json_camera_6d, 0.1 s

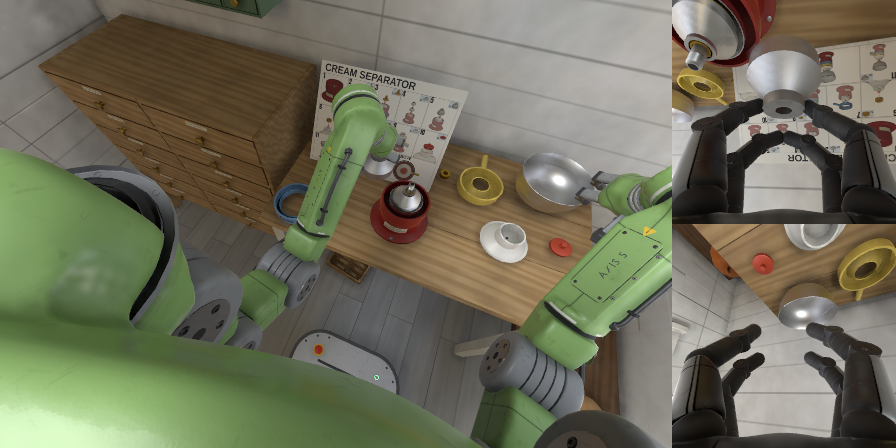R 541 -41 535, 47 -2 88, -69 -63 35, 47, tips 18 -31 146, 18 31 146, -18 31 147, -18 -31 147. L 114 -192 671, 32 -9 94, -86 -45 24, 37, tips 18 26 146, 18 -27 146, -18 -6 141, -18 6 141. Base. Camera 730, 0 -48 -88
{"right": {"position": [0.541, -0.041, 0.535], "rotation": [-0.550, 0.775, 0.311, -0.692, -0.631, 0.351], "gripper": 0.047, "thumb": [0.018, -0.031, 0.146], "index": [0.018, 0.031, 0.146], "middle": [-0.018, 0.031, 0.147], "ring": [-0.018, -0.031, 0.147]}, "left": {"position": [0.114, -0.192, 0.671], "rotation": [-0.409, 0.886, 0.218, -0.857, -0.455, 0.244], "gripper": 0.037, "thumb": [0.018, 0.026, 0.146], "index": [0.018, -0.027, 0.146], "middle": [-0.018, -0.006, 0.141], "ring": [-0.018, 0.006, 0.141]}, "base": [0.000, 0.000, 0.000]}

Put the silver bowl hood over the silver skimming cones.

{"right": {"position": [0.541, -0.041, 0.535], "rotation": [-0.550, 0.775, 0.311, -0.692, -0.632, 0.350], "gripper": 0.047, "thumb": [0.018, -0.031, 0.146], "index": [0.018, 0.031, 0.146], "middle": [-0.018, 0.031, 0.146], "ring": [-0.018, -0.031, 0.146]}, "left": {"position": [0.153, -0.178, 0.638], "rotation": [-0.466, 0.853, 0.235, -0.806, -0.519, 0.285], "gripper": 0.022, "thumb": [0.018, 0.010, 0.141], "index": [0.018, -0.004, 0.139], "middle": [-0.018, -0.006, 0.140], "ring": [-0.018, 0.006, 0.140]}, "base": [0.000, 0.000, 0.000]}
